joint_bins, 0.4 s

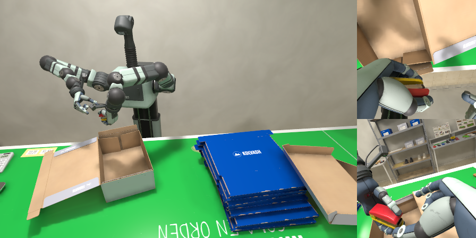R joints 151 58 50 134 23 11 24, 461 -73 303, 15 90 -42, 98 -18 -4, 43, tips 13 3 104, 13 80 105, 5 36 62, -9 34 55. L joints 126 7 61 61 68 -79 38, 474 -26 269, -49 -83 -26, -3 -29 96, 28, tips 14 -22 104, 17 -63 105, 3 -64 105, -10 -59 101. Torso joints 765. Base. Camera 1253 445 766, -84 -12 -53, -13 99 -1

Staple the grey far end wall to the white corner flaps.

110 114 128 131 110 151 130 93 128 131 128 128 122 128 128 128 128 128 128 128 128 128 128 128 128 128 128 42 128 128 128 128 128 128 128 128 128 128 128 128 128 128 128 128
